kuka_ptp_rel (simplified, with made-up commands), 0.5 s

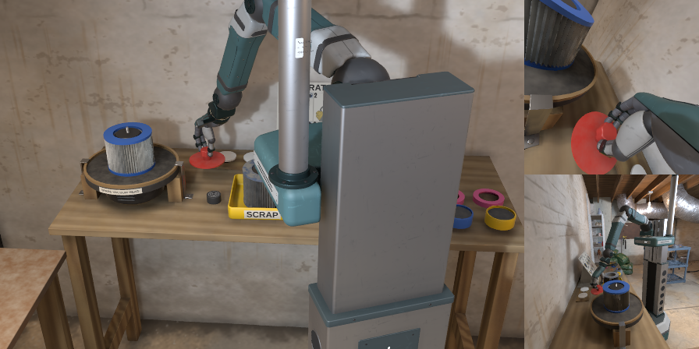R joints -18 67 85 -9 0, 665 216 107, 0 0 -100, 95 31 0, 28, tips 15 27 124, 24 69 125, 6 70 125. Torso joints 806. Camera -1011 472 968, 84 -21 -49, -25 -97 -2

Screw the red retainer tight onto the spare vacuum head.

PTP_REL {A1 -2.80, A2 -13.71, A3 4.63, A4 9.27, A5 0.06}
GRIP(12.2)
SET_thumb({thumb_x 0.9, thumb_y 7.1, thumb_z -3.9})
SET_index({index_x -0.3, index_y -3.4, index_z -0.8})
SET_middle({middle_x -0.7, middle_y -4.4, middle_z -2.0})
